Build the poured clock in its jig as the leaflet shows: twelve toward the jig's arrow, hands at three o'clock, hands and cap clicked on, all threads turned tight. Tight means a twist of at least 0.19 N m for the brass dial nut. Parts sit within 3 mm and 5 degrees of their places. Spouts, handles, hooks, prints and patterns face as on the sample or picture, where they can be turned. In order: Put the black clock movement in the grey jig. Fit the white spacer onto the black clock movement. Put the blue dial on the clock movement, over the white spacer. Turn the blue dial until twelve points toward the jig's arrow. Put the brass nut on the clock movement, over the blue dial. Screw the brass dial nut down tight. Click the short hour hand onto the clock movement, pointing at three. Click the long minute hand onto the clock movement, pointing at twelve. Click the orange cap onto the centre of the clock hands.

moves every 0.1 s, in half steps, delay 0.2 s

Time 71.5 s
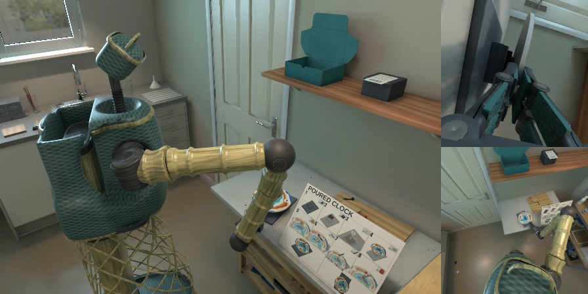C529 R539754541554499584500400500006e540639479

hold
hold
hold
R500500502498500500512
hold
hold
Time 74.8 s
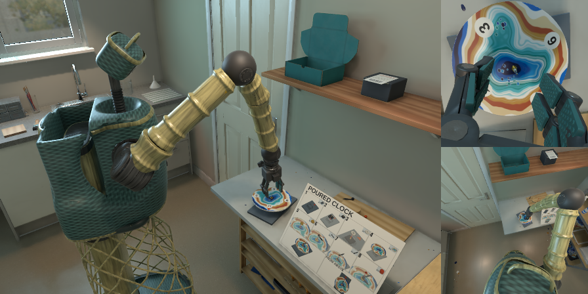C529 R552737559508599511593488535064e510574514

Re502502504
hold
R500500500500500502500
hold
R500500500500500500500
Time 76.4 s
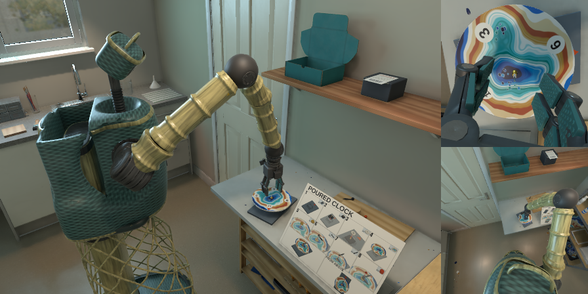C529 R552739562500600500594500534064e512577517

R498530500
R500524500
R500520500
R500514500
R500508500500498498500
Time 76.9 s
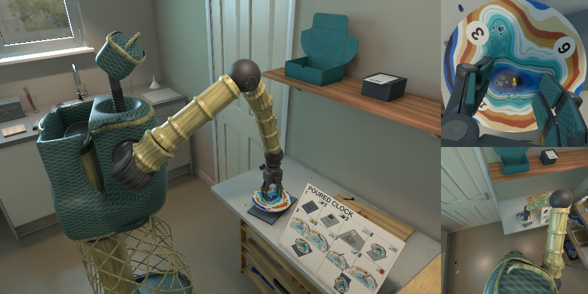C529 R552747562500600500594500534064e514582521

R500502500500488498500
R500502500500474500500
R500502500500452500500
R500502500502430500500e523516450
R500502500502418500500
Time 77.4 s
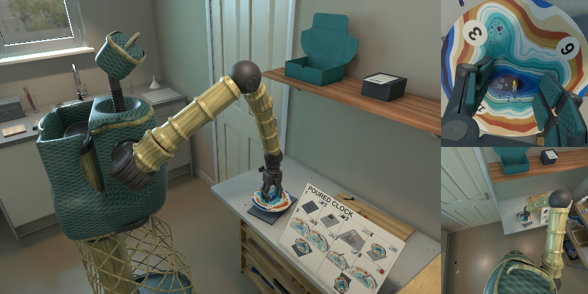C529 R552748562500600499590500543064e515584521

R500502500500416500500e527522442
R500502502500414498500
R500502502502414498500
R500500500500414500500e525530438
R502500500500414500500
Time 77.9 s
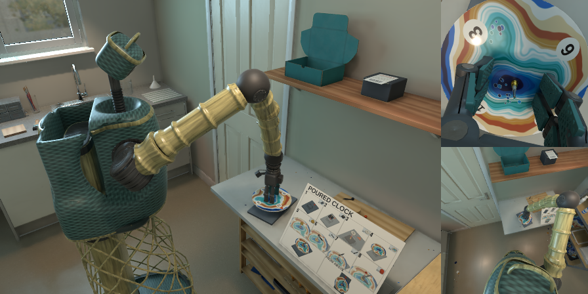C529 R552749562500600500538500593064e521588508

R502500500502414500500
R500500500502414498500e519530448
R498500500500416498500
R500500500500416500500e516532456
R500500502500414500500e516534456
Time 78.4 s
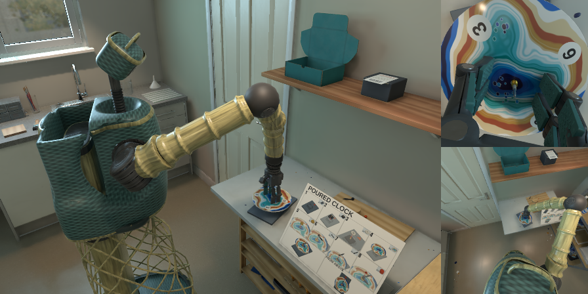C529 R552749561500600500458500591064e527596492

R502500500500414498500
R500500502500418498500e510528466
R498498502500424500500
R500498502500444500500
R500500500500464500500
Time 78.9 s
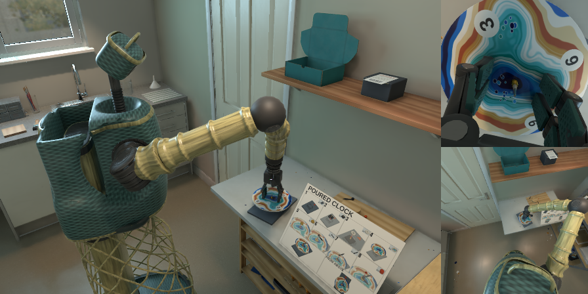C529 R552749561500600500405500532064e531604482

R498500502500482500500
hold
R500500500
hold
hold
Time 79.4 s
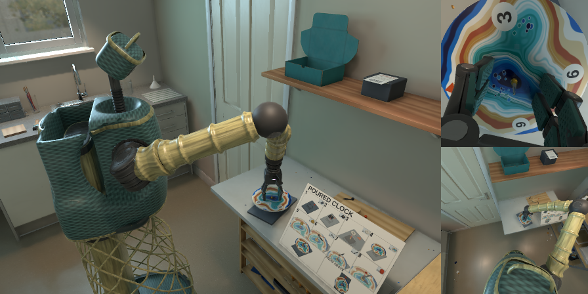C529 R552749562500600500400500502064e532606479

hold
R500502500
R500504498500498500500
R500504498500484500500e504512490
R500504500500468500500
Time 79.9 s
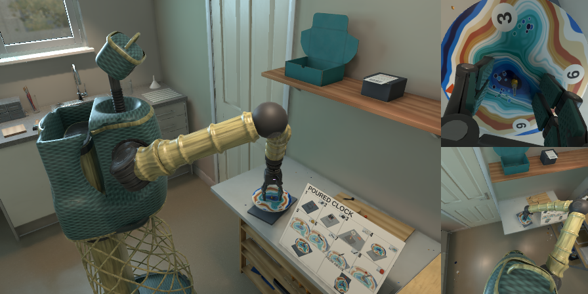C529 R552749561500600500400500502064e532606479

R500504500500452500500
R500504500500444498500
R500504500500452498500e504516484
R500504498500466500500
R500504496500482500500
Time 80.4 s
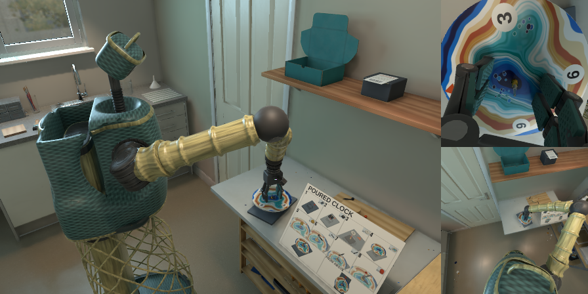C529 R552749561500600500405500470064e532609477

R500504500
R500504500
hold
R500502500
R500490500
R500474500
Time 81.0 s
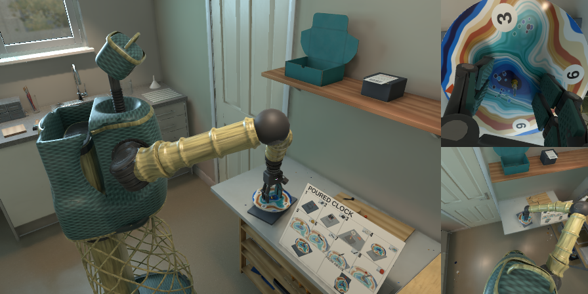C529 R552749561500600500411500455064e533610475

R498450502
R498434500500500500494e484468476
R498442500
R500464500
R502484502
